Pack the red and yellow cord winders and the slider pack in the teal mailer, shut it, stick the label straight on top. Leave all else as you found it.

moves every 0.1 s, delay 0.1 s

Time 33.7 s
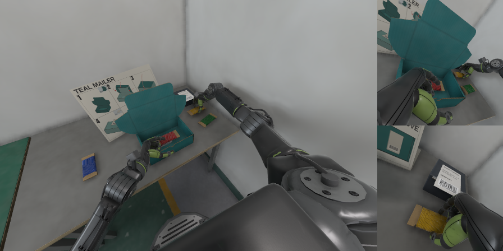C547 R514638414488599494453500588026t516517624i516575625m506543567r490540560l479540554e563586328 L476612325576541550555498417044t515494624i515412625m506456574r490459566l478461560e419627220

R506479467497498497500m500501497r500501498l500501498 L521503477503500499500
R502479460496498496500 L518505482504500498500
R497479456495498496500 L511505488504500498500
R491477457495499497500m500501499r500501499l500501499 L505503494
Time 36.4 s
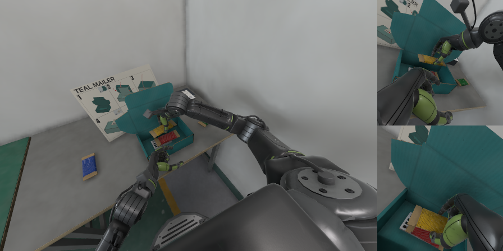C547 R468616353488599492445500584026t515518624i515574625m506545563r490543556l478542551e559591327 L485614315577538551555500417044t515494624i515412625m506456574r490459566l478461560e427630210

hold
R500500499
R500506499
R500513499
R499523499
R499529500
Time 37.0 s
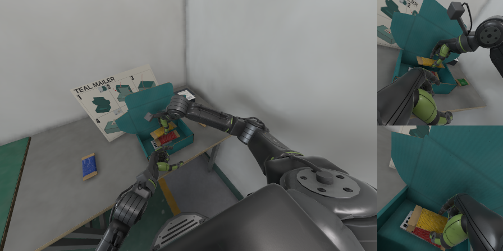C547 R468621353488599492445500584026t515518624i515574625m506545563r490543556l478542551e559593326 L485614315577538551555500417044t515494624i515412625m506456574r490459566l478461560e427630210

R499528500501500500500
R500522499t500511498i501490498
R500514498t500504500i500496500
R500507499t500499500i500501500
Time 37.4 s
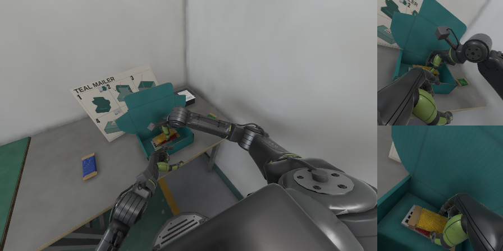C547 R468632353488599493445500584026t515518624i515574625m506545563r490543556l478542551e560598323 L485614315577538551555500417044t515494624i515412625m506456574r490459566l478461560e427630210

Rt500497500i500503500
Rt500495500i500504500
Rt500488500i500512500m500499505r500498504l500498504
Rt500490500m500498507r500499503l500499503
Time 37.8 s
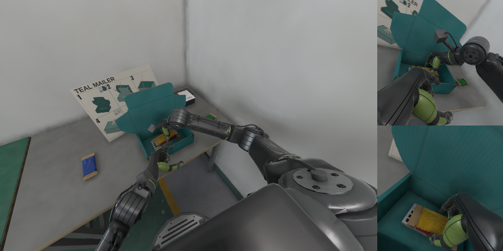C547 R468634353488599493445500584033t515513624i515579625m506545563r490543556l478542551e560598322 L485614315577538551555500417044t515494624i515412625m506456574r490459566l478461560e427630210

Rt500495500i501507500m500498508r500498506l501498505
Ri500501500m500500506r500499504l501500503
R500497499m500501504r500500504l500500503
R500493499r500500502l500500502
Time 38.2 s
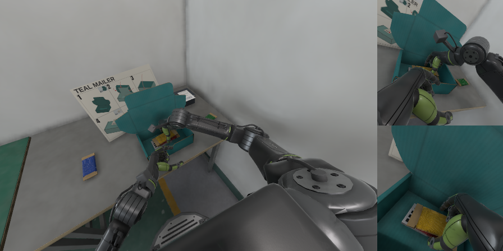C547 R468633353488599493446500584044t515506624i515587625m506543573r490541563l478540557e560598322 L485614315577538551555500417044t515494624i515412625m506456574r490459566l478461560e427630210

R500483499m500500501r500500502
R500472498501500501500m500500501r500500502l501500501e500488508
R502462496503499503500r500500502l501500501
R505456495506499505500
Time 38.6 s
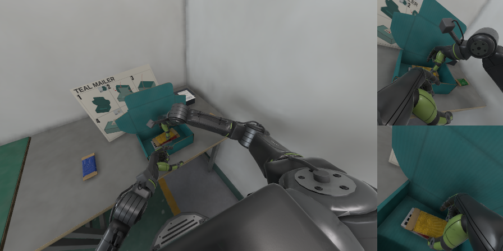C547 R468625352487599494445498584044t515506624i515587625m506544574r490541565l478540558e560596324 L485614315577538551555500417044t515494624i515412625m506456574r490459566l478461560e427630210

R506454494510499508500r500499501l500499501
R506456494513499510500
R505458495514499511500 L497498502500501500500e491497505
R504460497514499511500 L493497506500502500500
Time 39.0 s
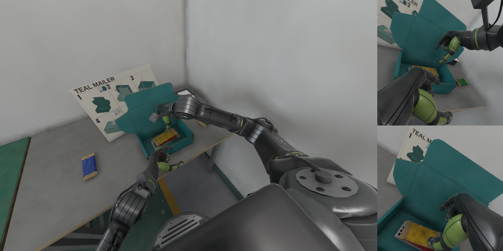C547 R470605351474596510446477581044t515506624i515587625m506544574r490540566l478539559e566592325 L485614315577538551555500417044t515494624i515412625m506456574r490459566l478461560e427630210

R502460500515498512500 L487494513500502500500
R502461501515498512500 L482492520
R501463502515499512500 L481494523
R499464504514499512500e508498498 L483499522500499500500
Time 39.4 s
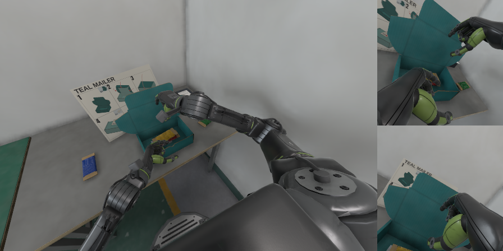C547 R470588352457585530451451571044t515506624i515587625m506544574r490540566l478539560e572590324 L479611322578538549553500415044t515494624i515412625m506456574r490459566l478461560e420628217

R498466507515499512500 L487504517
R496470511515499511500 L493506509
R492478515515499512500 L497505503500499500500
R489485519515499512500
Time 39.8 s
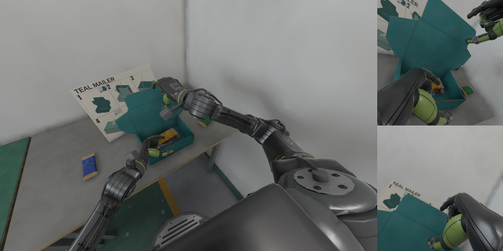C547 R468573357443568546460428557044t515506624i515587625m506544574r490540566l478539560e574591323 L475614329578538550554500416044t515494624i515412625m506456574r490459566l478461560e417626222

R488497521514499512500
R488509522514499511500 L500499499
R491516518511499509500
R494516510507500506500
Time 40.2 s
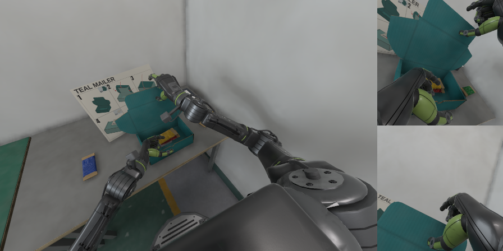C547 R463573367432547557473412540044t515506624i515587625m506544574r490540566l478539560e570601317 L475614329578538551555500416044t515494624i515412625m506456574r490459566l478461560e417626221

R496510504504500503500
R498504501
hold
hold
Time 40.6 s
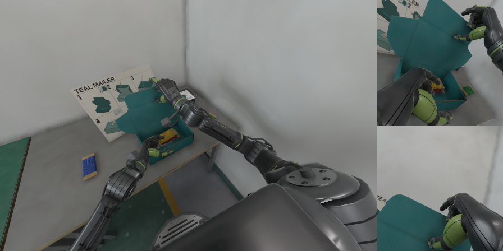C547 R462577370430541559477409535044t515506624i515587625m506544574r490540566l478539560e567608312 L475614329578538551555500416044t515494624i515412625m506456574r490459566l478461560e417626221

R499504499501500501500 L500502499
R499509498503500502500 L500504499
R498513497505500503500 L500508498
R498513497507500504500 L501510498
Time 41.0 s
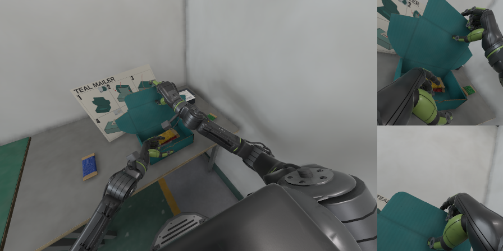C547 R461580369429536560479407532044t515506624i515587625m506544574r490540566l478539560e564614307 L475616329578538551555500416044t515494624i515412625m506456574r490459566l478461560e418626220

R499510495510500507500 L501508498
R501507494513500509500 L500506499
R502508494514500509500
R502510493514500509500t500503500i501495500
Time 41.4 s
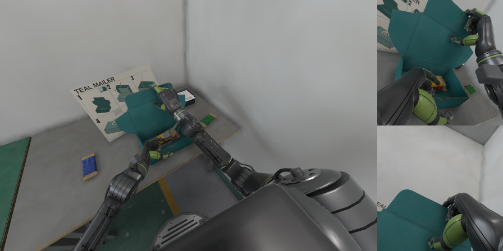C547 R461582368426519565489402517046t515506624i514591625m506544574r490540566l478539560e554625292 L475618329577538551555501416044t515494624i515412625m506456574r490460566l479461560e418627220

R503511491513500508500t500507500i501489501m500500498r500500498l501501498
R505511489511500507500t500509500i501485501m500500497r500500497e468503469 Ll500501500
R509512487505500503500t501506500i502485501m500500497r500500497l501501497e498504480
R511513484497501498500t501503500i502486501m500500497r500500497e522505484 Le499500498
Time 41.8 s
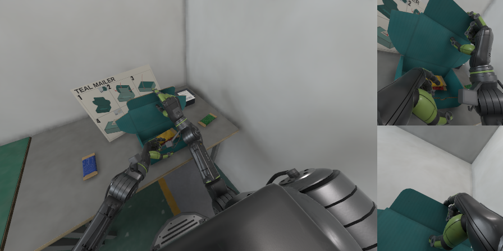C547 R465584364425499566500400499041t515512624i514595624m506544572r490540564l479540558e533630273 L475618329577538551554501416044t515494624i515412625m506456574r490460566l479461560e418627220

R512516483493501495500t500492500i501492501m500500503r500500502l500500502e534505485 Ll499500500
R512519484491500494500i501488502r500500502l500500502e537503488 L500504500
R510521487488500492500i501484503r500500502
R507521490486501491500t500498500i501477504m500500501r500500502l500500501
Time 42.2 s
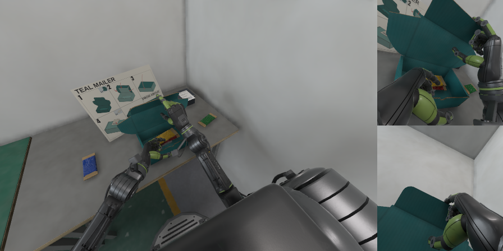C547 R470589355426511566494401509051t515507624i515604622m506544574r490540565l479540558e546632268 L475618329577538551554501416044t515494624i515412625m506456574r490460566l479461559e417626221

R504521495485501490500i501473503
R502516499485500491500i501478501r500500501 Ll499500500
R499513502484500490500i500483500
R497513506484500490500i500484500e537471552
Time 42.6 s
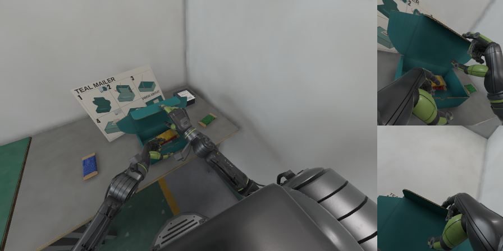C547 R472596352429534561481406530043t515506625i516586626m506544574r490540566l478540559e567629274 L475618329577538550554501416044t515494624i515412625m506456574r490460566l479461559e417626220

R496512508486500491500e524473546
R496510508489500492500i500492500e512480534 Ll499500501
R497507506493500494500i500493499e505488519
R499504503i500496499e502494508 Ll498500501
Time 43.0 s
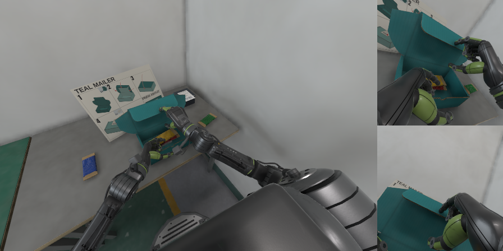C547 R471600354434552554470416545040t515506625i515579626m506544574r490540566l478540559e577619292 L475618329577539551554501416044t515494624i515412625m506456574r490460566l479461559e417626220

Ri500499500e501498503
Ri500501500 Ll498501501
Ri499501500
Ri499502500
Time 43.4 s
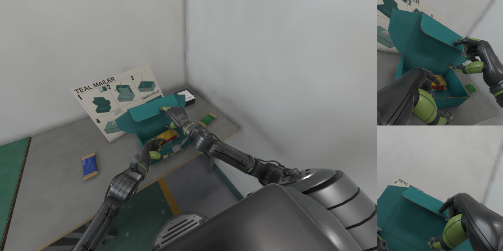C547 R471601354434553553469417546041t515506625i516581626m506544574r490540566l478540559e578617294 L475618329577539551555501416044t515494624i515412625m506456574r490460566l478461560e417626220

Ri499502500 Ll499500500
Ri500502500
hold
Ll499499500
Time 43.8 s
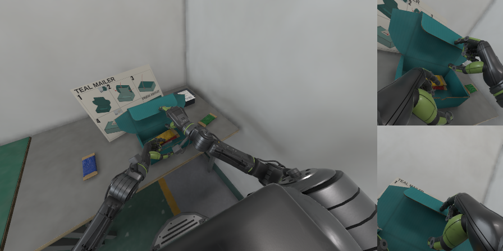C547 R471601354434554553469417546043t515506625i515586625m506544574r490540566l478540559e578617294 L475618329577538551555501416044t515494624i515412625m506456574r490460566l478462560e417626220

Ri499500500
R500497499498501500500
R502491497497501498500
R504481494494500496500e510479525
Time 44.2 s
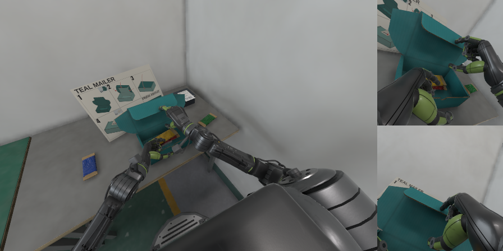C547 R471600354435555553469418548044t515506624i515588625m506544574r490540566l478540559e578617294 L475618329577538551555501416044t515494624i515412625m506456574r490460566l478461559e417626220

R505471493490500494500e510469536
R504464496487501493500e502464542 L498499499l499501501
R503462500486501493500 L495495498
R505465506485503495500 L486488496
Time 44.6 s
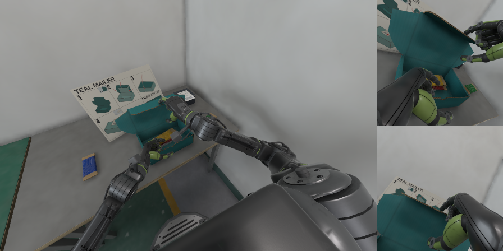C547 R473588351441568544463429560044t515506624i514587625m506544574r490540566l478540559e580606308 L474618328577539550555500416044t515494624i515412625m506456574r490460566l477461560e417626219

R509472512484505497500i501500500 L477481494501499499500
R514479517484506500500i501501500 L467478493501498500500l501500499
R518487520484506502500 L459479494500497500500e466481493
R522494524483505504500 L454482495500497500500l502499499
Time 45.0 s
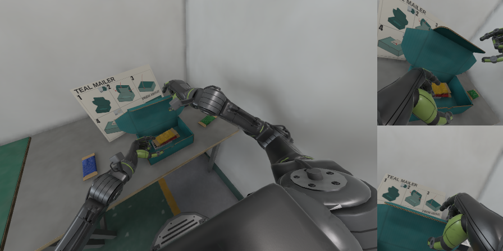C547 R478578357446578530466447577044t515506624i515587625m506544574r490540566l478540559e577594319 L463611326576538552557500418044t515494624i515412625m506456574r490460566l477462560e409623217

R525499527483503505500 L451485495500497500500
R526504529484501505500 L451487496500497500500
R525508532485499507500e520490494 L451488497500497500500
R522511534485498509500 L451489500500498500500
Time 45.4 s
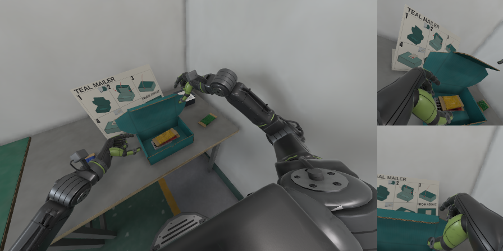C547 R489579370441580512472466590044t515506624i515587625m506544574r490540566l478540559e584589319 L441604325574538556560500420044t515494624i515412625m506456574r490460566l479461559e394612212

R517510535486496510500 L452490506500498500500
R511509533487495511500 L459489515
R506510530487494511500 L469489525
R503512524488493511500 L484490532e494490530
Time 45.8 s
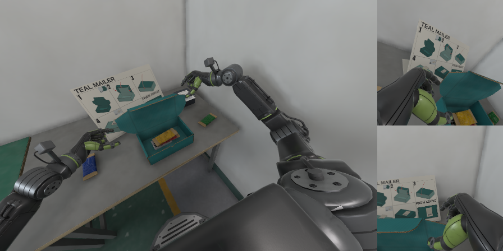C547 R495583385429570492471482594044t515506624i515587625m506544574r490540566l478540559e586587318 L422600330572538557562500422044t515494624i515412625m506456574r490460566l479461559e383599210

R502514519488493511500 L500490536501502500500
R499515512489492510500 L510491530501503500500
R495516504489491510500 L512494519500502500500
R493515498490491510500 L508497509500501500500
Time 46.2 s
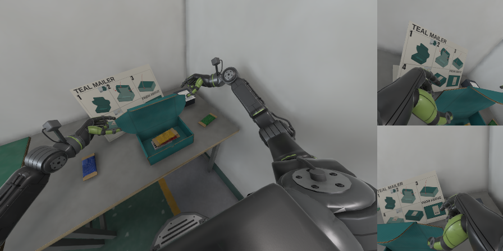C547 R495591391421552469460495592044t515506624i515587625m506544574r490540566l478540559e576591321 L423596344575538555559500420044t515494624i515412625m506456574r490460566l479461559e383597225

R492514495491491510500
R493511495493492508500 L500499499
R495507496496494505500 L500499499
R498503497498497502500
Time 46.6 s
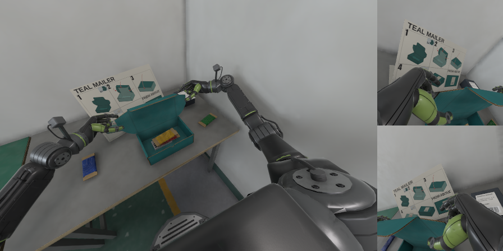C547 R492595390419539455451499587044t515506624i515587625m506544574r490540566l478540559e570594322 L423596345575538555559500419044t515494624i515412625m506456574r490460566l479461559e383597227

R500500498499499501500
hold
R500499499
hold
R499500499 L502499500
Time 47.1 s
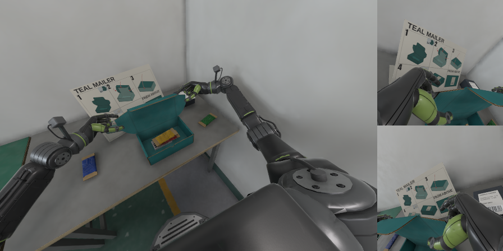C547 R492596390420537453450500586044t515506624i515587625m506544574r490540566l478540559e568594323 L423596345575538555559500419044t515494624i515412625m506456574r490460566l479461559e383597227

R499502499 L505498501
R499503495500501500500 L509499500
R500502489500502500500 L513500497500499500500
R502501486500502500500 L513501493
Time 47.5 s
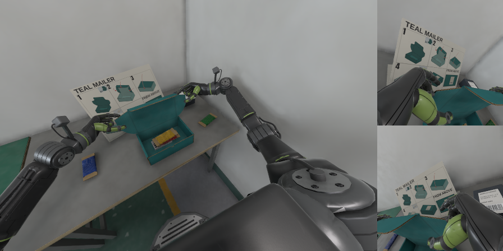C547 R492597388419537454451500587044t515506624i515587625m506544574r490540566l478540559e569595322 L426596345575538555559500420044t515494624i515412625m506456574r490460566l479461559e385599228

R504502485 L512503490
R504504485500502500500 L513505489500498500500m500500501
R503506484500505500500 L515505490500496499500m500500502
R501506482499509500500m500500502 L518505490500492499500
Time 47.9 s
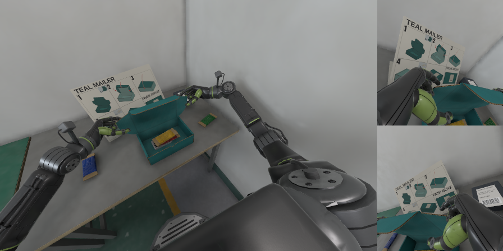C547 R494598383417538458455499589044t515506624i515587625m506544573r490540566l478540559e575598317 L430597342572538558562501422044t515494624i515412625m506456573r490460566l479461559e387603226

R499505479499512500500 L522504491500488500500m500500503
R495505477500513500500m500500503 L525504494500487500500
R491506477500512500500 L525504498500488499500
R489505480499509500500 L522504501500491499500
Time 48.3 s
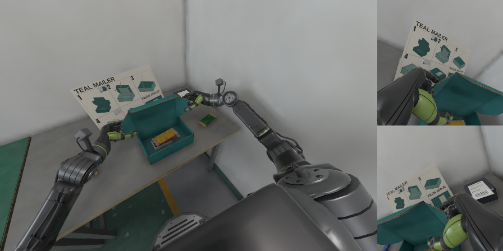C547 R493600376411538474472499596044t515506624i515587625m506544574r490540566l478540559e585602308 L438599339561537570575501434044t515494624i515412625m506457575r490460566l479461559e399615225

R487503482499504500500m500500502 L520504503500495500500e523512510
R487502486500501501500e502501497 L517502504i500504501
R488501490t500497500i500499500e499501500 L513500504t500501500i501505501
Rt500489500i501507501m500500499e498501501 Lt500511500i502495501m500500499
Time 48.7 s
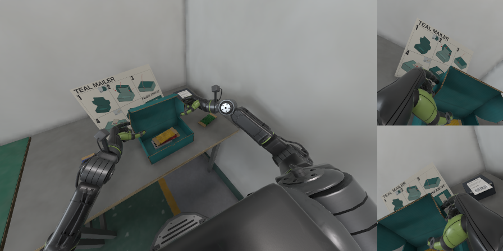C547 R490601370409537481479499598046t515506624i514592625m506543576r490540566l478540559e589602304 L444600340555537575580501441047t515494624i514408625m506456575r490460566l479461559e410621228

R497500497i501507501 L502500500i502494501
R505500505499497499500i501504501 L492500497500503499500t500508500i502496501
R513499513499496499500 L481499492500504499500i501500501
R519496519500497500500i501498501 L473497489500504500500
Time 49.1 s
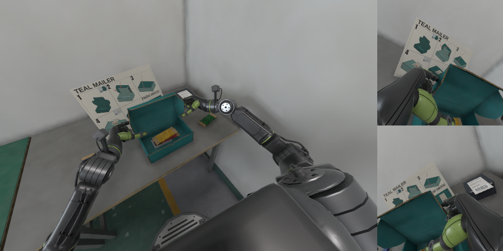C547 R491601371410537478477500597062t515495624i515601625m506543575r490540566l478540559e589602304 L442600339557537574579500439061t515505624i515400625m506456575r490460566l479461559e409621228

R521495522i500499500 L469496488i500502500
R513495523500499500500 L471496496
R500496523500499500500i500499500 L477497509
R490497519 L485498516
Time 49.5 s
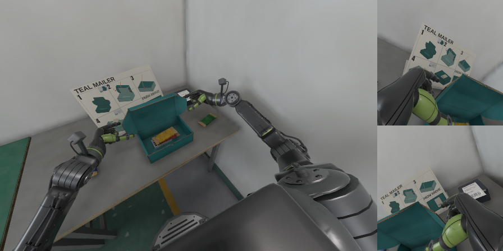C547 R498600382410537476474500597061t515495624i515599626m506543575r490540566l478540559e588600308 L430599337558537572578500437061t515505624i516402626m506456575r490460566l479461559e399616222

R486498510 L495498516i499500500e498495514
R489498502 L501498510
R495498499 L501498503500500500500
hold
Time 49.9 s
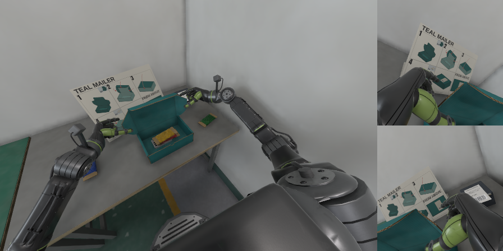C547 R493600386410537476474500597061t515495624i515598626m506543575r490540566l478540559e582600312 L428599343559537572577500437061t515505624i515402626m506456575r490460566l479461559e398613226

hold
R499499499 L501500499
R496498497 L505499502
R492497493 L509497505
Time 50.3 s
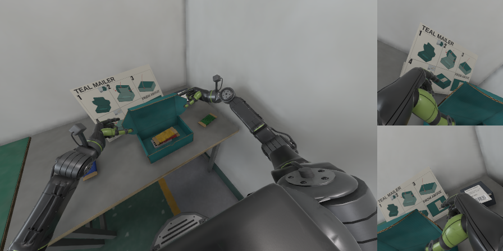C547 R493600386410537476474500597061t515495624i515598626m506543575r490540566l478540559e581600312 L429599343559537572577500437061t515505624i515402626m506456575r490460566l479461559e398613226

R487496490 L514496508500499500500
R484496488500499500500 L517496510
R485496486 L520496510
R486496485 L521497508
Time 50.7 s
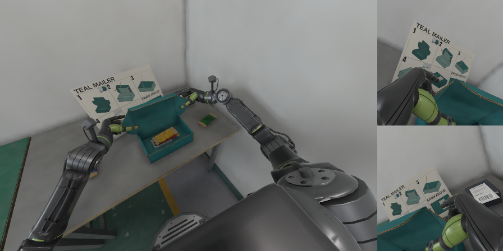C547 R487598382411537476474500596061t515495624i515598626m506543575r490540566l478540559e581600312 L435597348558537572578500437061t515505624i515402626m506456574r490460566l479461559e402615232

R488497482 L521497504
R490498480501500500500 L521497501e512504509
R493499483 L519498498501500500500e510504506
R495499487 L514498498
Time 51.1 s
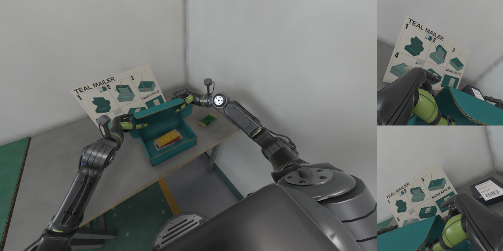C547 R482598374410537476474499596061t515495624i515598626m506544575r490540566l478540559e582601310 L444597349558537572578500437061t515505624i515402626m506456574r490460566l479461559e409618237

R497499492 L508500498
hold
L500499499
hold
R500499500 L499499499
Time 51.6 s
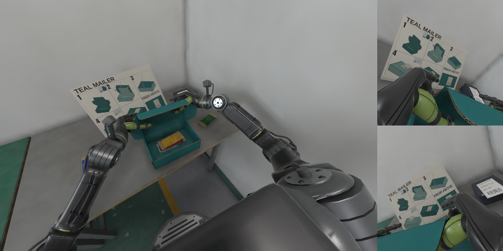C547 R481598372411537476473499596061t515495624i515598626m506543575r490540566l478540559e583602309 L447597349558537573578501437061t515505624i515402626m506456574r490460566l479461559e411619238

R502498504 L494498499
R504497509 L487498499
R507498514 L481499499
R509499516 L478500497
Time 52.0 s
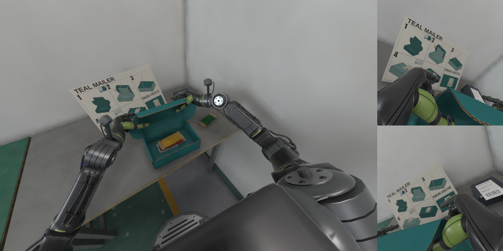C547 R483597375410537476473499596061t515495624i515598626m506543575r490540566l478540559e582601310 L444597349558537573578500437061t515505624i515402626m506456574r490459566l479461559e409618238

R512499516 L477500494
R515500514 L478501491499500500500
R518500512 L479500488
R518499511 L481499487e484493484
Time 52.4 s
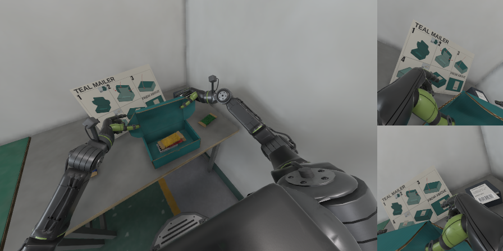C547 R489598382411537476474499596061t515495624i515598626m506543575r490540566l478540559e581600312 L434597347558538572578500437061t515505624i515402626m506456574r490459566l479461559e403616233

R515499509 L484499489e486493485
R511498507 L487499491e490495489
R506498503 L493499495e495497494
R502499500 L498499498e498499498
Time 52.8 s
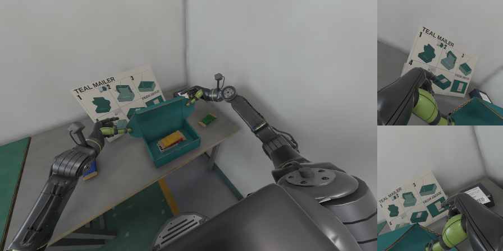C547 R495598387410538476474499597061t515495624i515598626m506543575r490540566l478540559e582599312 L428597343558538572578500437061t515505624i515402626m506456574r490459566l479461559e398613227

hold
R499499499499500500500
hold
hold
hold
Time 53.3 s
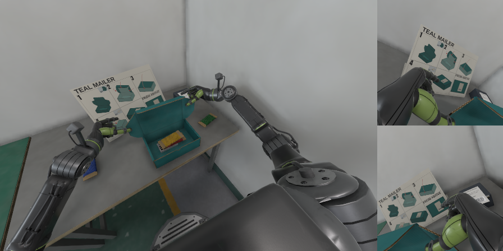C547 R495598387410537476474500597061t515495624i515598626m506543575r490540566l478540559e582599312 L428597343558538572578500437061t515505624i515402626m506456574r490459566l479461559e397613227

hold
R504500495t500511500i500489500 L504500497501501500500t500489500i500511500
R509501491501499500500t500504501i500497501m500500499 L509502494501503500500t500494501i500504501m500500499
R515501487501498500500t500509501i500493501m500500497r500500497l501500498 L514503492500505500500t500489501i501508501m500500497r500500498l500500498
R518502484500498500500t500514500i500487500 L516504491500506500500t500484500i501514500r500500497
